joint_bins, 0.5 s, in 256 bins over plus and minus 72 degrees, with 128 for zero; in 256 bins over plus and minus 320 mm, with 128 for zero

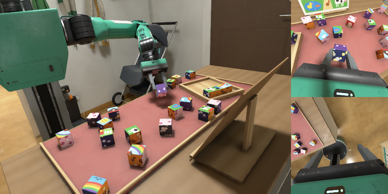R joints 115 45 -90 107 -67 102 -116, 515 -199 330, 0 0 -100, 0 -100 0, 110. L joints 107 116 -122 137 62 -38 14, 415 448 86, 70 -19 -69, -26 -97 -1, 39. Torso joints 589. Base. Camera 1077 73 385, -83 38 -41, 46 88 -11

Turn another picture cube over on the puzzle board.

128 128 128 128 128 128 128 255 121 128 119 125 114 141 133 88 128 128 128 128
